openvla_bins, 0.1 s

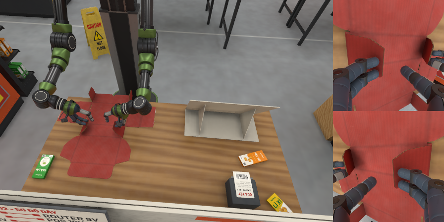R -433 52 1052, 47 57 67, -88 25 40, 35, tips 0 -29 146, 12 24 146, -12 23 147. L -292 61 1048, -52 50 69, -85 -36 -37, 35, tips 0 29 145, 12 -24 147, -12 -23 146. Base. Camera 955, 2 -61 -80

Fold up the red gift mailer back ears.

130 132 133 128 128 128 83 128 128 128 128 128 128 128 129 128 125 132 133 128 128 128 84 128 128 128 128 128 128 128 127 128 128 128 128
